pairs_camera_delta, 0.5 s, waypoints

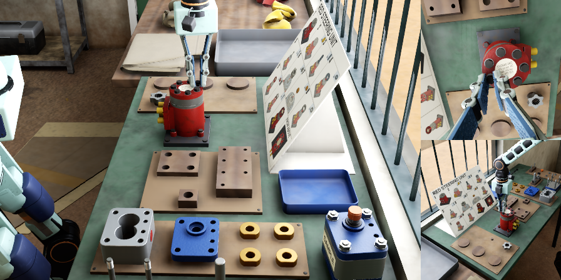R -31 -151 1288, 2 84 54, -99 7 -9, 12. Base. Camera 1527, -2 -85 -53

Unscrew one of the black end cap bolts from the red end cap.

position x=+1 y=+0 z=+0 rotation rx=-0.4 ry=-24.6 rz=-15.9 grip=-4 | base forward=+0 left=+0 turn_left=+0.0
